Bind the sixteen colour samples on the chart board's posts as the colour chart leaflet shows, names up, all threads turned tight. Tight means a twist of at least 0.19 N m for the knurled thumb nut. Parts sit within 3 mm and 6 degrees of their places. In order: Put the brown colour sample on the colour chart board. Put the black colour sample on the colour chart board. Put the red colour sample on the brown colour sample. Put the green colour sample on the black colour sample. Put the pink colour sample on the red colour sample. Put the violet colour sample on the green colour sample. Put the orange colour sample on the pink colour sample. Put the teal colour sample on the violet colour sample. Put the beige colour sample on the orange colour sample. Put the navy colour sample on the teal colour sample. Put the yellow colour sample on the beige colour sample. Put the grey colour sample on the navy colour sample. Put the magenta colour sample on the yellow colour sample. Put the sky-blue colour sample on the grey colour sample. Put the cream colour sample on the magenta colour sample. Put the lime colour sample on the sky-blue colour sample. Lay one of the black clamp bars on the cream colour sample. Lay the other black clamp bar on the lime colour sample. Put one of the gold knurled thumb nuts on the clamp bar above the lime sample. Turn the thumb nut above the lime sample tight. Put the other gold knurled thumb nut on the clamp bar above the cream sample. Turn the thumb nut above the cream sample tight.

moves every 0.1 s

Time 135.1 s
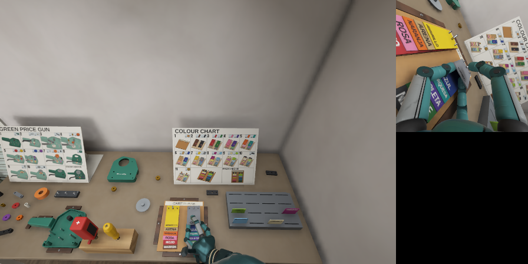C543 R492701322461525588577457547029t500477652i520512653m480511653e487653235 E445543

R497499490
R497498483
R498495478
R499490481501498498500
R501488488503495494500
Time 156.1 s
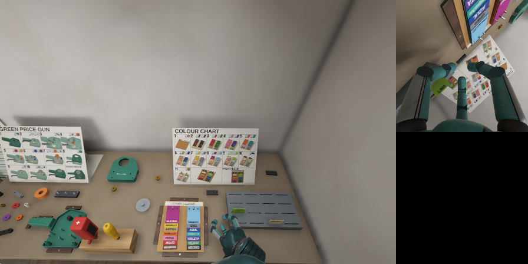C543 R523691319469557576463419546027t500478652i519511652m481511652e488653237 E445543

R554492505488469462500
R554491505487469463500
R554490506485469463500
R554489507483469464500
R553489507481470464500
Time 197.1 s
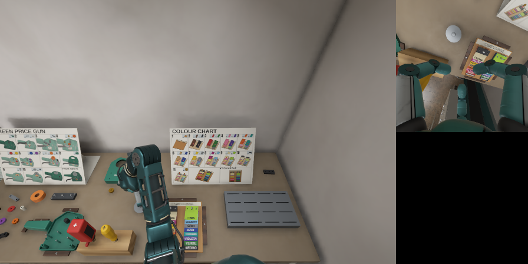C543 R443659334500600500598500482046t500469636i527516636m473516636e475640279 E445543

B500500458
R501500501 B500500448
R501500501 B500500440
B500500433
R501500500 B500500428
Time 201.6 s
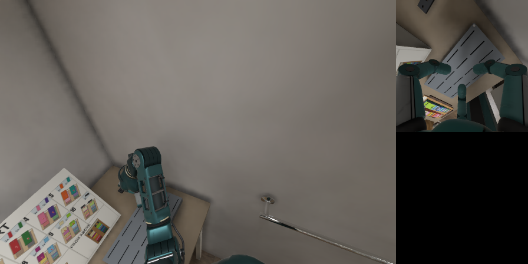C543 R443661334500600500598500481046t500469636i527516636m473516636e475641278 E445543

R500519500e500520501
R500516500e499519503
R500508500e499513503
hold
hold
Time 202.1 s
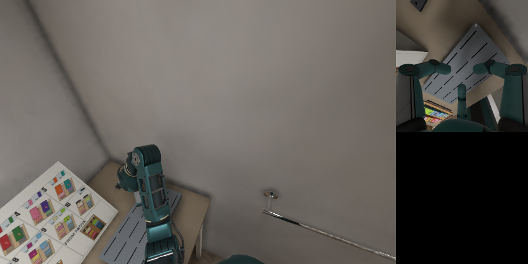C543 R443659334500600500598500481046t500469636i527516636m473516636e475640279 E445543

hold
hold
hold
E510503
E534508
E567515
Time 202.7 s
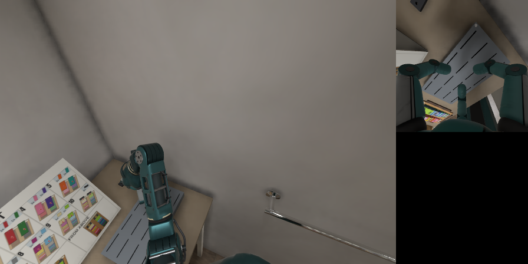C544 R447659336500600500597500477046t500469636i527516636m473516636e477640280 E448544

E600522
E626528
E641532
E644533
E634530
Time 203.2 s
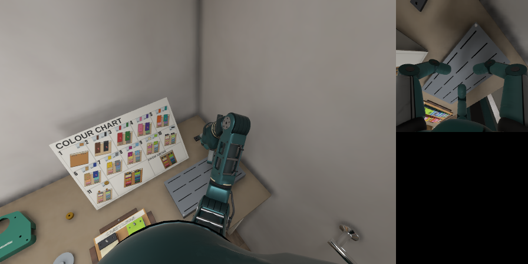C552 R522656346500600500564500424046t500469636i527516636m473516636e512637284 E484552

E612525
E580518
hold
hold
hold
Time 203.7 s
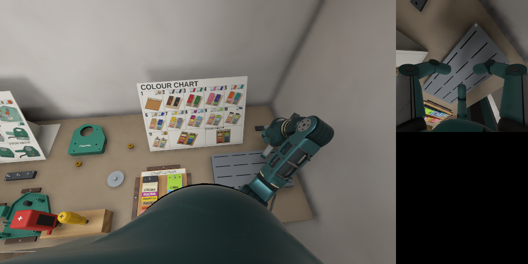C558 R567655328500600500528500404046t500469636i527516636m473516636e532635274 E508557

hold
hold
hold
hold
R502505512500499501500t500503500i496498500m504498500
R505510526500497501500t500504500
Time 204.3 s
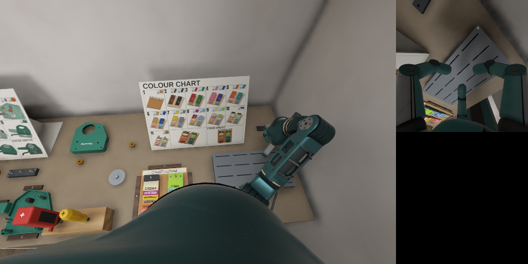C558 R568656331499600500528500404043t500470636i526515636m474515636e533635275 E509557

R508516539500496501500i496498500m504498500
R509520549500495501500i498499499m502499499
R508522554501494500500t500507497i491495495m509495495
R507522555502494499500t500500501i499500500m501500500
R505521549502495498500t500504498i493496497m507496497
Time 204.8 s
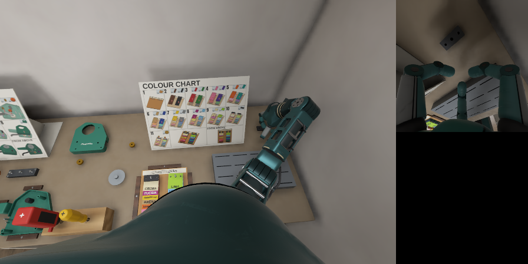C558 R572667357498600500537500407030t500475635i520511634m480511634e538624289 E509557

R503518540502496498500t500499502i503502503m497502503
R502514528502497498500
R501511518501498498500
R500509510
R501507505500499500500
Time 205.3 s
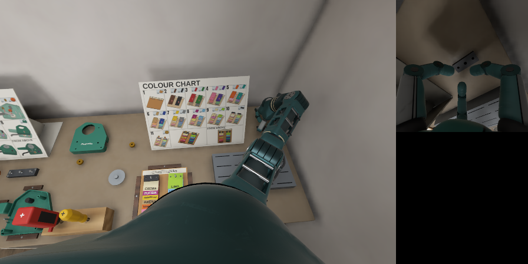C558 R573674368500600500541500409034t500475637i522513637m478513636e541613299 E509557

R501504502500499500500
hold
hold
hold
hold
R500504500t500506500i495497500m505497500
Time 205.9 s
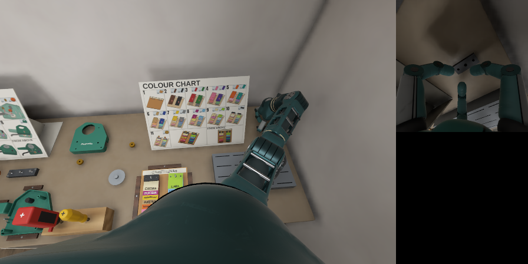C558 R573674369500600500542500409034t500475637i522513637m478513636e541612300 E509557

R501507500t500512500i490494500m510494500
R501508500t500512500i489494500m510494500
R501509501t500502499i498499499m503499499
R501509501t500504497i493496495m507496495
R502507500t500501500i498499500m502499500
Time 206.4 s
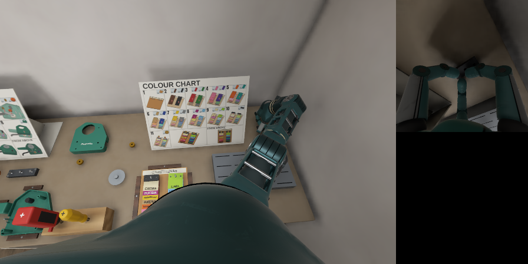C558 R574679369500600500542500409014t500485636i513508635m487508635e542610301 E509557

R501506500i497498501m503498501
R501504500t500500501i499500500m501500500
R500502500t500508495i489494492m511494492
R499502499t500511493i486492489m514492489
R496501495i488493491
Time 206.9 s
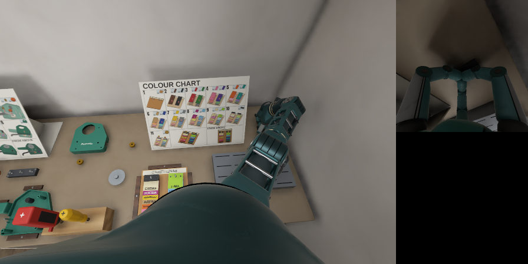C558 R574681369500600500542500409000t500492633i506504633m493504633e543609301 E509557

R492500491t500506497i491495494m509495494
R489500487t500497503i503502503m497502503
R489500486m497502503
R490500488
R491501489
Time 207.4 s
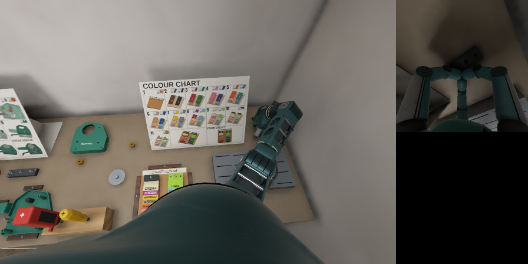C558 R569680363500600500542500409004t500490635i509505636m491505635e537621294 E509557

hold
R498501498t500498502m500500501
R500499499
R500496499
hold
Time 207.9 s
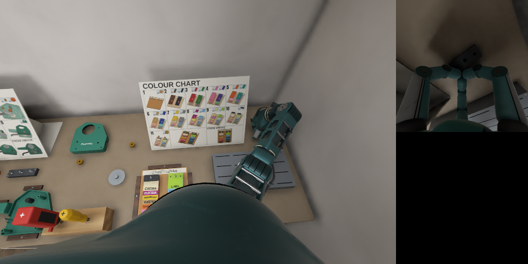C558 R568680361500600500542500409005t500489637i509505636m491505637e536623292 E509557

R500498501
Rt500501500
Rt500501499
R500499500t500498499i503501501m498501500
R502492500500499500500t500492500i507504501m493504500
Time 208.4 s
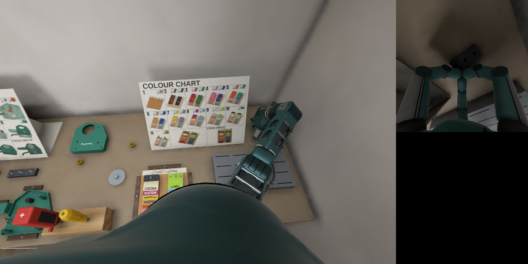C558 R568679361500600500542500409007t500488637i510506636m490506637e536623292 E509557

R505486501500498500500t500486500i512507501m488507500
R509490501500496500500t500483502i515509500m485509500
R513498502500495500500t500487500i512507500m488507500
R514501502500495500500t500493499
R512501502500495500500
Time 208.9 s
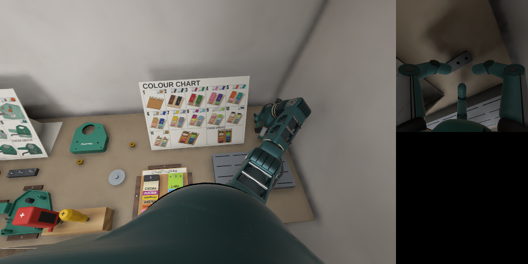C558 R574676362500600500549500413044t500469637i526515637m474515637e540618295 E509557

R507500501
R502500500500499500500
R500500500
hold
hold
hold
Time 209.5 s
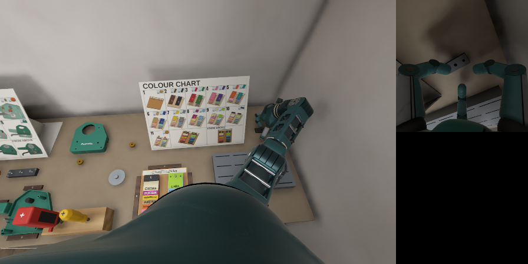C558 R575676362500600500551500414045t500469636i527515637m473515637e542615296 E509557

R502500505500499499500t500499500i498499499m501499499
R503501509500498498500t500502500i495497498m505497498
R504501511501498497500t500499500i499499499m501499499
R504501509501499497500t500503499i496497498m505497498
R503501505500499498500t500501500i502501501m498501501
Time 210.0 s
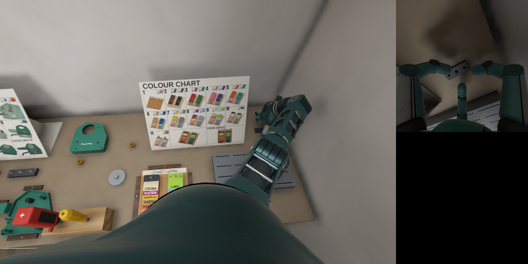C558 R577676366503600501553499415041t500469636i524514635m476514635e543611299 E509557

R501500502t500501500
hold
hold
hold
R500505499
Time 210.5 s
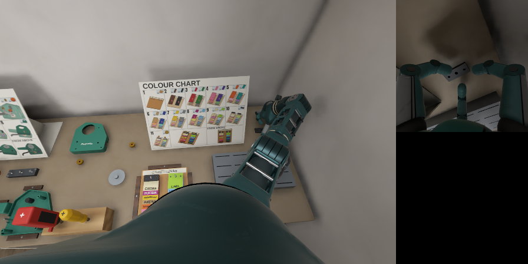C558 R577677366504600500553498415042t500470636i526515636m474515636e543610300 E509557

R500509499
R500510499
R500509500
R500507500
R500504500
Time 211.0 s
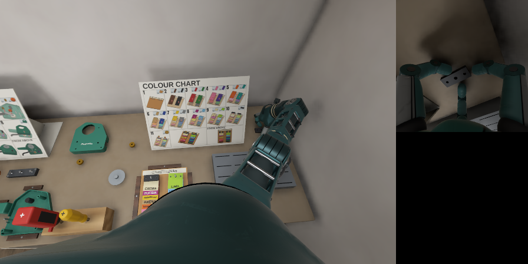C558 R577681366504600500553498415043t500470636i526515636m474515636e544609300 E509557

R500502500
hold
R500500500500500501500
hold
R500500500
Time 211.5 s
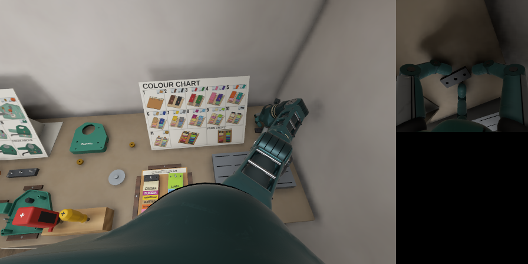C558 R577682366503600500553499415043t500470636i526515636m474515636e544607301 E509557

Rt500503500i498499500m502499500
Rt500505500i496498500m504498500
hold
Rt500504500i496498500m504498500
Ri496498500m504498500
Rt500502500i496498500m504498500
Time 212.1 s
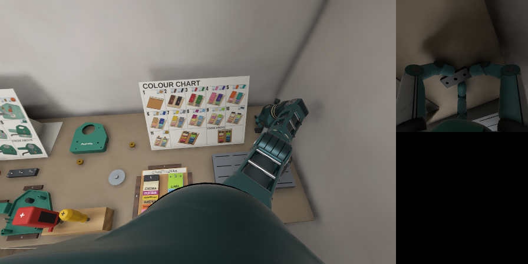C558 R577682366503600500553498415031t500476636i521512636m479512636e544607301 E509557

Rt500503500i496498500m504498500
Rt500503500i496498500m504498500
Rt500499500i499500500m501500500
Rt500501499i497498498m503498498
Rt500503497i495497496m505497496
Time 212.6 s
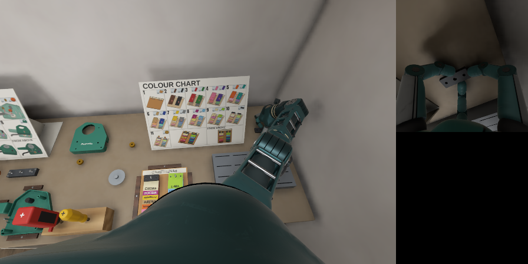C558 R577682366503600500553498415026t500477636i518510636m482511636e544607301 E509557

Rt500503498
Rt500504498i496498498m505497497
Rt500503499i498499500m504497498
hold
Rm504497498
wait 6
Rm504496497
R500496500m504496497
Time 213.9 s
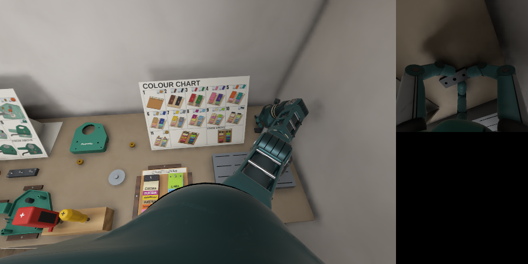C558 R577682366503600500553498415026t500477636i517510636m482511636e544607301 E509557

R500491500m504496497
R500486500500499499500m504496497
R499482499i499499499m504496497
R497481494501500499500i499499499m504496497
R494482485501501499500t500504498i499499499m504496497
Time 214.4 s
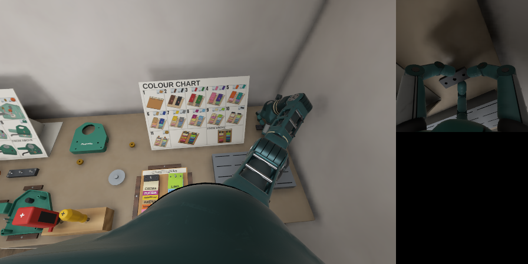C558 R576674365505600501554498416026t500477636i517510636m482511636e542613298 E509557

R491483472500501500500i499498499m504496497
R487483460500501503500i498498499m505495497
R481486451499502504500t500505497i497498498m505495496
R473488447498503504500m505495496
R462492451498502503500i498498499m505495496
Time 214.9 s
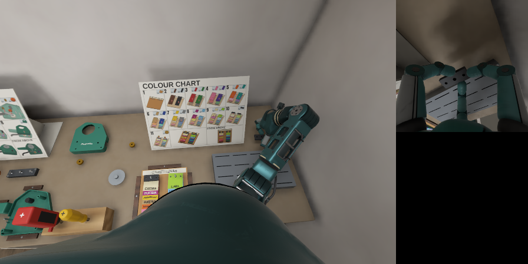C558 R567666344502600502551501414025t500477636i516510636m482511636e534631282 E509557

R451496459497501502500i498498499m505494496
R442499469496500502500i498498499m505494496
R438501477495499501500i498498499m505494496
R436503481496498500500i498498499m505494496
R435503483497497500500i498498499m505494496
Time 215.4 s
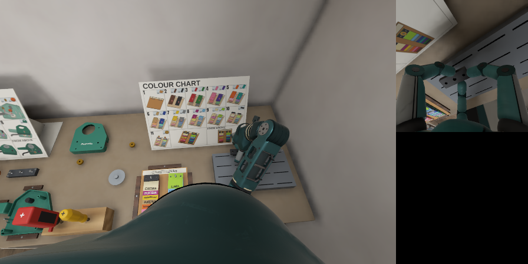C558 R538665328501600497551497414025t500477636i517510636m482511636e516643268 E509557

R436502483497497501500i498498499m505494496
R437502483498498501500i499498499m505494496
R437502481499498501500i499498499m505494496
R438501480500498501500i499498499m505494496
R440500479500498501500i499498499m505494496
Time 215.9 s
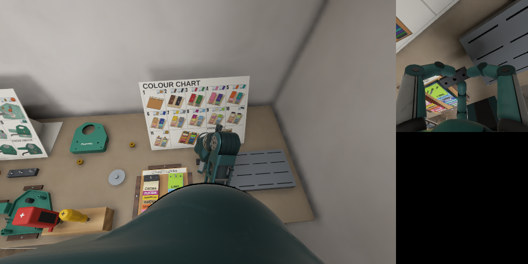C558 R503666318501600494555494417025t500477636i517510636m482511636e502647255 E509557

R443501479501498501500i499498499m505494496
R451502480502498501500i499498500m505494496
R462503484503498500500i499498500m505494496
R475505489503499499500t500504498i499498500m505495497
R485507494503501498500t500503498i500499499m504496497
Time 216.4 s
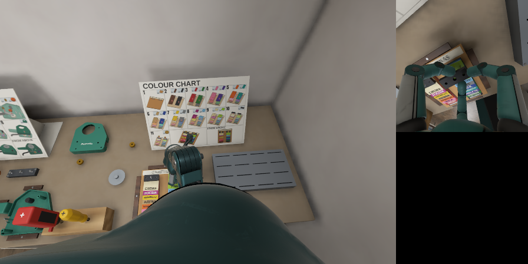C558 R480667309503600498558497418026t500477636i517510637m482511636e499648243 E509557

R493505497503501499500i500499499m504496497
Rt500504497i500499499m504496497
Rt500504498i500498500m504496497
Ri499498500m504496497
Ri499498500m504496497
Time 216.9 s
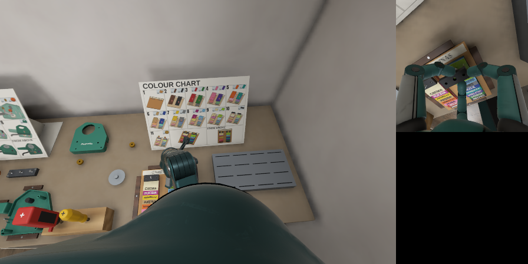C558 R478668308504600501557498418026t500477636i517510636m482511636e500648241 E509557

Ri499498500m504496497
Ri500498499m504496497
Ri500498499m504496497
Ri500498499m504496497
R501501501500500498500i500498500m504496497
